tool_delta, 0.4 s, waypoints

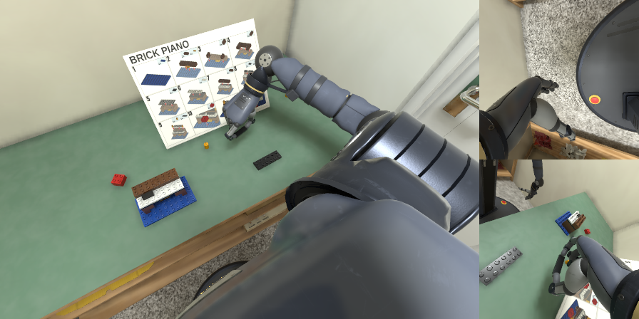R 2 544 439, -5 100 6, -71 1 -70, 26, tips 16 19 107, 16 76 108, 6 45 62, -10 43 56, -22 42 51. L -184 976 -269, 65 66 -38, 69 -72 -8, 96, tips 15 12 123, 21 -106 124, 4 -106 125, -13 -107 122, -28 -104 102. Base. Head -43 58. Camera 1436, 0 85 53, 100 0 0

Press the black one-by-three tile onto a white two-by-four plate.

R487652498500509516485t500506498i501493498m500500501r500500500l500500500 L500500500 B500500500
